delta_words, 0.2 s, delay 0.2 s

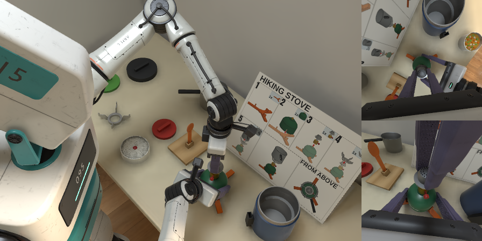R 105 1135 680, 43 70 58, 80 0 -60, 88. L 103 1031 679, 0 100 0, -17 0 -99, 34. Base. Camera 1976, 0 77 64, 100 0 0

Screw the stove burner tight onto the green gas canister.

R left 1 down 2 tipaway 0 close 13 L right 2 down 1 near 1 cw 51 close 8 B500500500
